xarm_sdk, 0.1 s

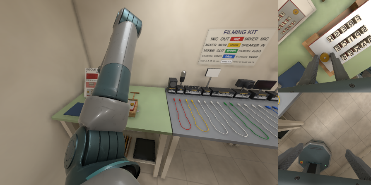R 514 -95 257, 0 0 -100, 0 -100 0, 128. L 208 735 76, 0 -1 -100, 38 -93 0, 36. Base. Head 60 31. Camera 100 80 531, 43 74 -51, 86 -50 0
right.set_servo_cartesian([514.1, -95.4, 257.1, 180.0, 0.1, -0.1])
right.set_gripper_position(850)
left.set_servo_cartesian([207.7, 734.8, 76.0, 179.8, 0.4, 22.2])
left.set_gripper_position(240)
base.move(0.0, 0.0, 0.0)
head.move(59.9, 30.7)

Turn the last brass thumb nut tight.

right.set_servo_cartesian([513.6, -95.3, 257.3, 180.0, 0.0, -0.1])
left.set_servo_cartesian([207.3, 735.4, 75.7, 180.0, 0.0, 55.7])
